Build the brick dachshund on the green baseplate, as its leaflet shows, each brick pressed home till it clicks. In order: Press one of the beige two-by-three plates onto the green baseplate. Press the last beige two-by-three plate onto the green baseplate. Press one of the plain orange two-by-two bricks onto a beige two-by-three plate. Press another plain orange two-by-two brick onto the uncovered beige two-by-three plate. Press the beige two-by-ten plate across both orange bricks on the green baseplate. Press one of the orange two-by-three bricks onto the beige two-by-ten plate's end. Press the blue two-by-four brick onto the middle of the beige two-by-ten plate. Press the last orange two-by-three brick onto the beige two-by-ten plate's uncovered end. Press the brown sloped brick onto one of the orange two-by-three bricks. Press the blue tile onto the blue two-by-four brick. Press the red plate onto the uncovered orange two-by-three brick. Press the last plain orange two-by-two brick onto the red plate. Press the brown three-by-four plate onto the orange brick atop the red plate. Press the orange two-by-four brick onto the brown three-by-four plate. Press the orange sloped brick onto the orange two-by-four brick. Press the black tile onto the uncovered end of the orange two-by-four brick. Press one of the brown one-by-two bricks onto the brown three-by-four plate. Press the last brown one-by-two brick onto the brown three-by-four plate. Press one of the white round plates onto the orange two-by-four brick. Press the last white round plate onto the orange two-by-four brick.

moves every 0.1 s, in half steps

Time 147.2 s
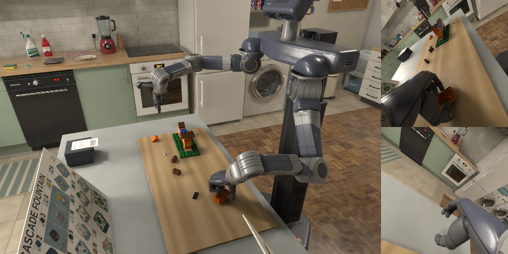C528 R455642569501600501479500598050t515514624i524579626m507579625r490540566l479539559e505592605 L526669432499600500563500423016t517476607i517434608m507457573r490459565l479461559e605647437

Lm500500497r500500497l501500497
L502496501t500495498i501507497m500500497r500500497l500500498
L502490501
L502484501t500494497i501509496m500500497r499499498l500499498
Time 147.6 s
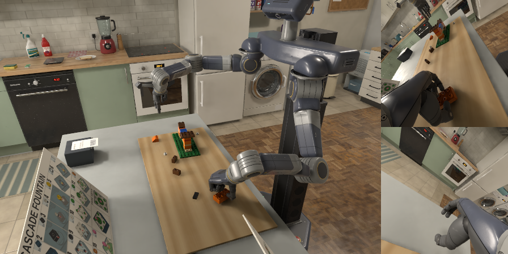C528 R455642569501600501479500598050t515514624i524579626m507579625r490540566l479539559e505592605 L526668432500600500563500423015t517475607i517434608m507457570r490459562l479460556e605647437

L501480503
L501486503t500492497i502510496m500500498r500499498l500499498
Lm500499498r500499498
Lt500491496i502511495m500499498l500500498
